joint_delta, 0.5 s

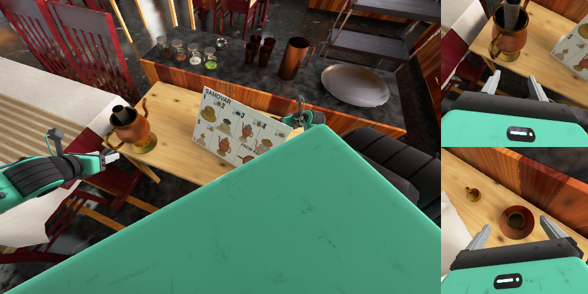R joints -16 18 37 106 -138 63 -26, 439 -579 93, 67 -6 -74, -9 -100 0, 110. L joints 86 61 -111 128 40 -43 -125, 531 192 258, 53 -36 -77, -56 -83 0, 63. Torso joints 736. Base. Camera 111 -33 769, 43 -24 -87, -49 -87 0

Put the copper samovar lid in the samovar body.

R527497473434490453477464 B500500500
